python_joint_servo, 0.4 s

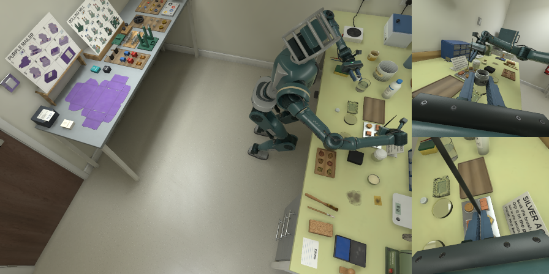R joints 79 39 -67 62 -65 83 111, 587 -184 897, 1 69 -72, 100 -1 1, 5. L joints 86 75 -98 135 -137 -6 -143, 401 85 975, 43 -90 -6, -90 -43 0, 24. Torso joints 268. Base. Camera -57 -1132 2184, -22 42 -88, 94 32 -8
right.servo_j([1.378, 0.680, -1.171, 1.077, -1.127, 1.454, 1.940])
right.gripper.move(0.005)
left.servo_j([1.498, 1.303, -1.719, 2.353, -2.391, -0.104, -2.497])
left.gripper.move(0.024)
torso.move(0.268)
base.move(0.000, 0.000, 0.000)

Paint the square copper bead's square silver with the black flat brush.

right.servo_j([1.312, 0.820, -1.162, 1.337, -1.116, 1.384, 2.023])
right.gripper.move(0.000)
left.gripper.move(0.000)
